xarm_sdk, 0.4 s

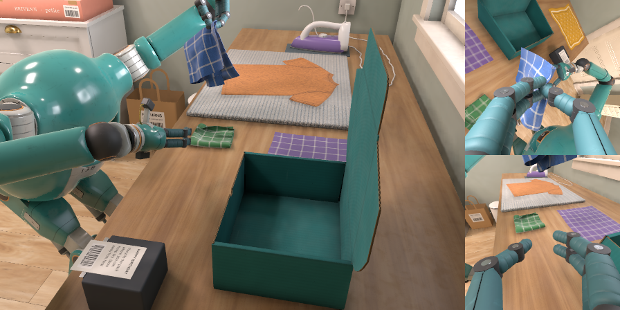R 473 -68 916, 9 92 -37, 99 -6 8, 30, tips 0 -24 145, 12 23 146, -12 23 146. L 488 99 1135, 25 -68 -69, -43 -71 55, 0, tips 0 5 144, 12 -3 146, -12 -4 147. Base. Camera 953 -783 1382, -36 77 -53, 91 42 0
right.set_servo_cartesian([473.1, -68.0, 916.0, 167.6, -67.7, 98.0])
right.set_gripper_position(204)
right.move_thumb(0.0, -24.1, 145.4)
right.move_index(11.5, 22.9, 146.3)
right.move_middle(-11.5, 23.5, 146.4)
left.set_servo_cartesian([487.8, 99.1, 1134.9, 141.1, -27.9, -10.0])
left.set_gripper_position(0)
left.move_thumb(0.0, 4.6, 144.0)
left.move_index(11.5, -2.7, 146.1)
left.move_middle(-11.5, -4.3, 147.1)
base.move(0.0, 0.0, 0.0)

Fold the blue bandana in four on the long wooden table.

right.set_servo_cartesian([485.1, -43.3, 917.4, 180.1, -75.7, 80.1])
right.move_thumb(0.0, -23.9, 145.1)
right.move_index(11.5, 23.5, 146.0)
right.move_middle(-11.5, 23.1, 146.3)
left.set_servo_cartesian([489.6, 103.9, 1164.3, 141.0, -31.5, -11.7])
left.move_thumb(0.0, -22.7, 125.6)
left.move_index(11.5, 18.5, 133.8)
left.move_middle(-11.5, 21.1, 132.2)
